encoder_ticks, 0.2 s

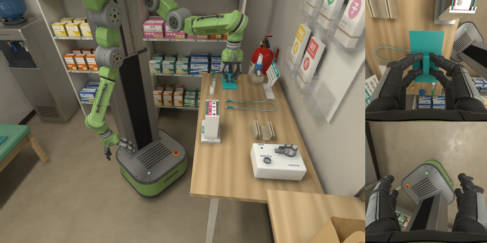R joints 74 -28 28 42 33 -63 59, 161 -272 604, 17 23 -96, -58 -76 -29, 126, tips 18 -74 147, 18 74 147, -18 74 147, -18 -74 147. L joints 6 -29 80 53 48 -131 82, 455 240 975, 0 1 -100, -76 -65 0, 8, tips 19 12 146, 18 -12 146, -18 -12 146, -18 12 146. Torso joints 825. Base. Camera 982 -546 1508, -56 50 -66, 69 73 -3
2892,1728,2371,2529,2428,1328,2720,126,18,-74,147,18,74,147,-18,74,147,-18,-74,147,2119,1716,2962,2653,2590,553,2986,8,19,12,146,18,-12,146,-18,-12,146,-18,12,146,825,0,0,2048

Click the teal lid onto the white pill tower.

2893,1727,2372,2530,2428,1327,2720,126,18,-74,147,18,74,147,-18,74,147,-18,-74,147,2014,1761,2950,2614,2589,564,3085,0,19,-8,135,18,17,129,-18,17,129,-18,-17,129,824,0,0,2048
